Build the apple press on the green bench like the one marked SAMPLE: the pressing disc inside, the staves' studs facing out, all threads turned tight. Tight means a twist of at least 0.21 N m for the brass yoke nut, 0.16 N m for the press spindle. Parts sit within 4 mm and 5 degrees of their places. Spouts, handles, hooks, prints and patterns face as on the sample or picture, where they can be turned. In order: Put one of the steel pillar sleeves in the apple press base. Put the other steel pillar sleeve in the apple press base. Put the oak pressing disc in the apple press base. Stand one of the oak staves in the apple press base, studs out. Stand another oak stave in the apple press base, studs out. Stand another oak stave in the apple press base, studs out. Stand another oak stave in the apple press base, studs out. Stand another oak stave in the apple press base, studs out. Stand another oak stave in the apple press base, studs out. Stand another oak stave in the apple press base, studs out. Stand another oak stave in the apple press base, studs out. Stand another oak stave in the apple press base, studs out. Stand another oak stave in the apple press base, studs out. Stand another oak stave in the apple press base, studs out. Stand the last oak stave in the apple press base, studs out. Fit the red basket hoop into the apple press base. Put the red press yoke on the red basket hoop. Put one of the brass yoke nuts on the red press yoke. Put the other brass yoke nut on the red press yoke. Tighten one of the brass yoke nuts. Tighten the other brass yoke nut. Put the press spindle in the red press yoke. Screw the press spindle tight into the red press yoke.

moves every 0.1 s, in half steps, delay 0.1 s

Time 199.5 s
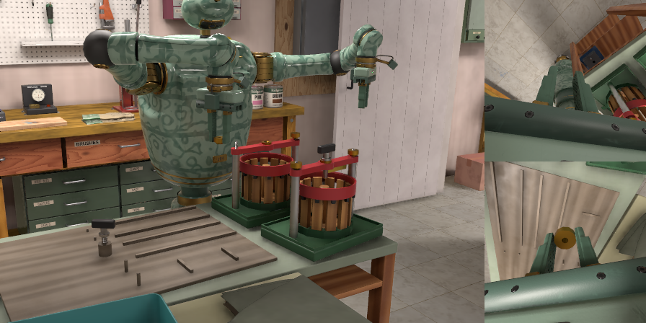C515 R490575579500600499597500475029e418518580 L600570682500600500455500411024e591540750

R531502576500396500500
R516508584500396500500
R508510589500394500500
R503510593501394501500
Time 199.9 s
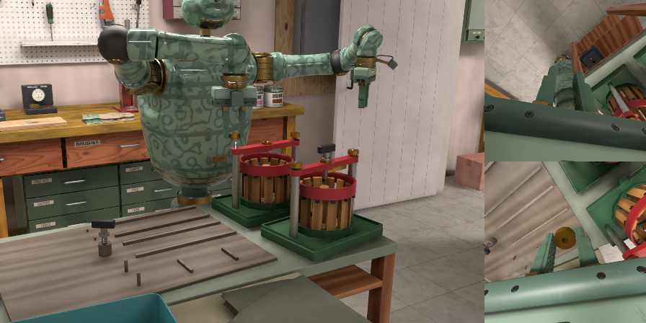C515 R495576593501600499592500539029e424516581 L600570682500600500455500411024e591540750

R502510592501396501500
R503510582501406501500
R502508569501420501500
R501506551501442501500
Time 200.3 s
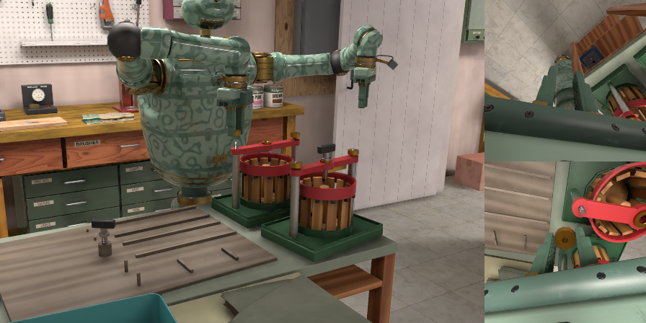C515 R495579611500600499544501590029e431515582 L600570682500600500455500411024e591540750

R501504533501464499500
R501502516501482499500
hold
R499498501
